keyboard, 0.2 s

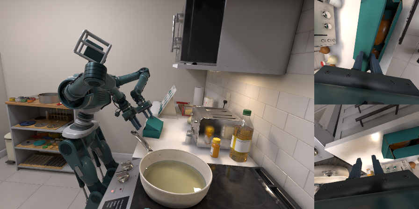R -89 373 918, 58 81 -9, 15 0 99, 30. L -23 381 1121, 56 82 -9, -81 57 13, 21. Base. Camera 470, 1 24 97, 100 -6 0

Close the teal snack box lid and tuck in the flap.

L> a3 f6 l3 x1
